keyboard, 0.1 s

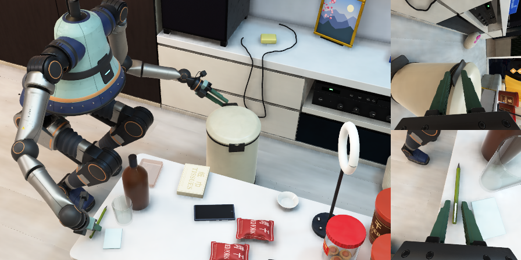R -365 1420 1102, 13 87 48, 96 0 -27, 24. L 124 1475 1874, 82 52 -22, 48 -85 -22, 23. Camera 1857, 0 66 75, 100 1 0

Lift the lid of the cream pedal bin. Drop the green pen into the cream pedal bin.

R> x24 L> r18 s4 i3 e2 l2 x1
